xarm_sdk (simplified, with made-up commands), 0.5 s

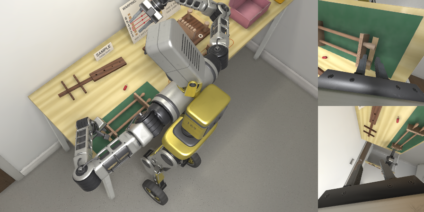R 450 -123 372, 22 79 -57, -83 -16 -54, 50. L 287 292 61, -1 -34 -94, 3 94 -34, 24. Base. Camera -266 623 1557, 26 -38 -89, -74 -67 6
right.set_servo_cartesian([449.7, -123.2, 371.8, -136.6, 38.5, -48.6])
right.set_gripper_position(389)
left.set_servo_cartesian([287.4, 291.9, 61.1, -160.0, -0.1, 178.2])
left.set_gripper_position(182)
base.move(0.0, 0.0, 0.0)

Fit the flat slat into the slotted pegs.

left.set_servo_cartesian([332.7, 310.4, 112.3, -159.9, 0.0, 178.2])
left.set_gripper_position(390)
base.move(-0.1, -0.1, 0.0)
